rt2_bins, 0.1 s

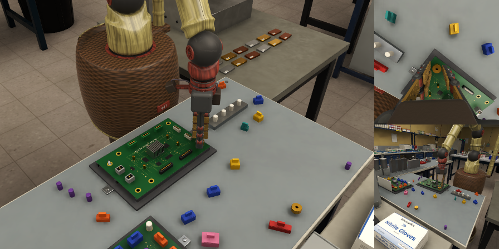R 506 -134 938, 0 0 -100, 65 -76 0, 31. Base. Camera 994 -690 1610, -53 55 -65, 71 70 1

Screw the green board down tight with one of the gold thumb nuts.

0 127 128 128 128 128 173 196 128 128 128
